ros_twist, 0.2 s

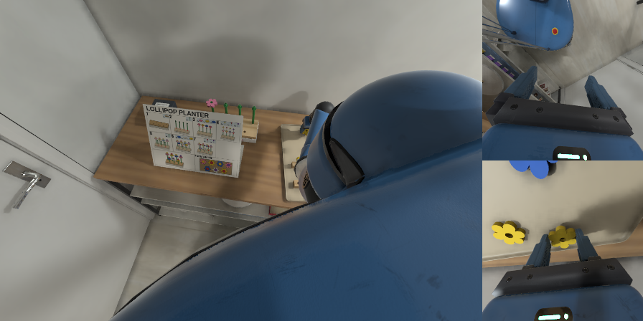R 406 -696 30, 24 -18 -95, 61 80 0, 49. L 137 215 74, 0 0 -100, 0 100 0, 94. Base. Camera 85 -39 824, 41 -29 -87, -58 -82 0

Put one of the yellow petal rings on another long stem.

right_twist: {linear: {x: 0.049, y: 0.052, z: 0.110}, angular: {x: 0.00, y: 0.00, z: 0.04}}
right_gripper: {position: 0.040}
left_twist: {linear: {x: 0.000, y: 0.000, z: 0.000}, angular: {x: 0.00, y: 0.00, z: 0.00}}
left_gripper: {position: 0.094}
cmd_vel: {linear: {x: 0.000, y: 0.000}, angular: {z: 0.00}}
